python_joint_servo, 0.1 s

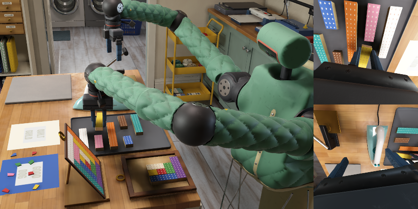R joints 8 107 17 113 -64 105 -152, 527 -568 1135, 0 0 -100, 0 100 0, 110. L joints 109 -1 -97 83 109 -85 -30, 697 -301 958, 0 0 -100, 92 -38 0, 28. Torso joints 477. Camera 1069 862 1669, -42 -78 -46, -89 46 3
right.servo_j([0.142, 1.873, 0.300, 1.973, -1.111, 1.836, -2.652])
right.gripper.move(0.110)
left.servo_j([1.898, -0.017, -1.685, 1.443, 1.906, -1.487, -0.532])
left.gripper.move(0.028)
torso.move(0.477)

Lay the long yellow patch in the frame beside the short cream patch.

left.servo_j([1.892, 0.045, -1.658, 1.516, 1.891, -1.510, -0.678])
left.gripper.move(0.020)
